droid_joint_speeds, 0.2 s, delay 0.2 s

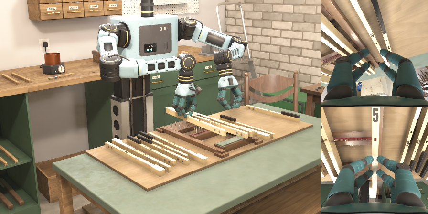R joints 67 34 -77 103 -109 95 -24, 444 -106 123, 0 -3 -100, 0 -100 3, 6, tips 19 -10 130, 19 12 131, -19 12 130, -19 -10 130. L joints 63 43 -76 111 -126 80 132, 496 126 120, 33 -7 -94, 40 91 7, 22, tips 19 19 131, 19 -19 131, -19 -19 131, -19 19 131. Torso joints 766. Base. Camera 1696 -1213 652, -76 59 -29, 62 78 -2

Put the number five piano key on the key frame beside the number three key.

[0.00, -0.40, -0.10, -0.29, -0.08, -0.04, 0.09, 1.00, 0.000, 0.000, 0.000, 0.000, 0.000, 0.000, 0.000, 0.000, 0.000, 0.000, 0.000, 0.000, -0.13, 0.02, 0.09, -0.02, -0.11, -0.05, 0.49, 0.80, 0.000, 0.000, 0.000, 0.000, 0.000, 0.000, 0.000, 0.000, 0.000, 0.000, 0.000, 0.000, 0.000, 0.000, 0.000, 0.00]
